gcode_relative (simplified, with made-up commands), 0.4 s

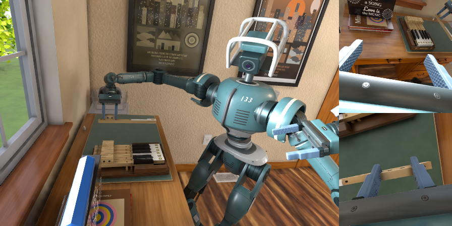R 460 -505 147, 20 38 -90, 87 -49 -1, 51. L 299 291 357, 59 -70 -41, -74 -67 9, 110. Base. Camera 919 441 631, -64 -67 -39, -75 65 11

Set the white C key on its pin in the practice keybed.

T1 G91 G1 X42.4 Y78.3 Z-0.6 A-0.1 B0.0 C0.4 S39.9
